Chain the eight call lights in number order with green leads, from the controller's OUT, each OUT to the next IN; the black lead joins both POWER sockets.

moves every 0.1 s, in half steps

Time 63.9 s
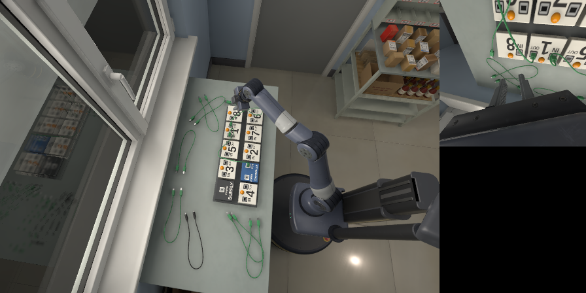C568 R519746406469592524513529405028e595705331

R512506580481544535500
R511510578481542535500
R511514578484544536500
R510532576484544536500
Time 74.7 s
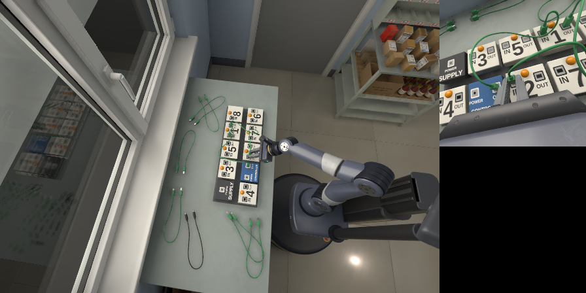C568 R541773346436576508513500599015e633686293

R499508498500500508500
R499508498502500506500
R498510501501498504500
R500512500
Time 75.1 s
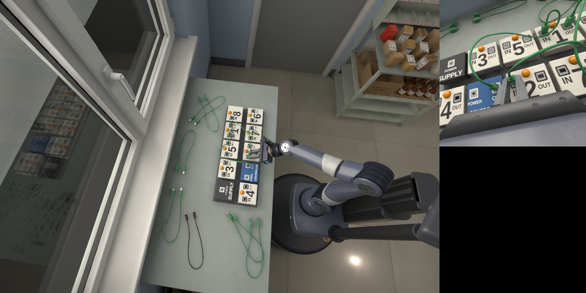C568 R540775346432573509513500599015e633686293

R500514500
R500514500
R500516500
R500518500
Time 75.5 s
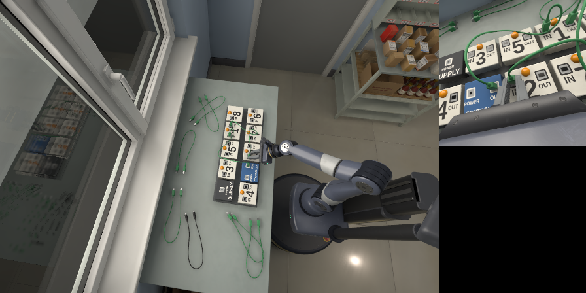C568 R540778346432573509512500599015e631686294

R500520500
R498524501
R498524501
R498522501
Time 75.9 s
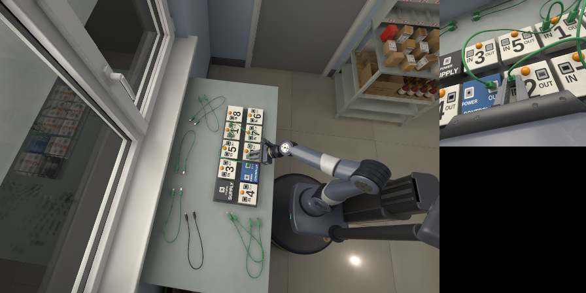C568 R541779346431572509512500599015e631686295

hold
hold
R498516501
R498510501
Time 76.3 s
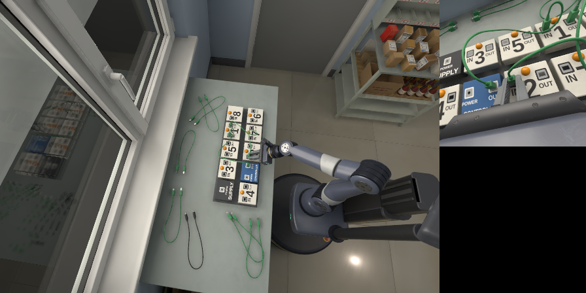C568 R541779346431572509512500599015e631686295

R498502501
R498496501
R500492500
R500490500
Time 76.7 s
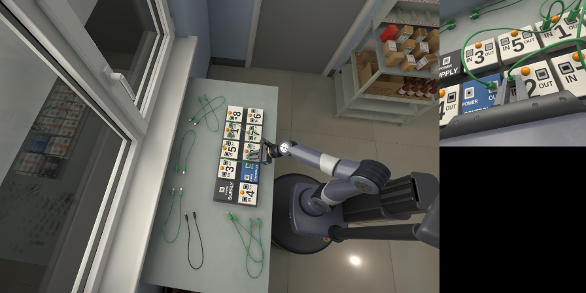C568 R540779346433574508512500599015e631687295

hold
hold
R500500500
R500508500
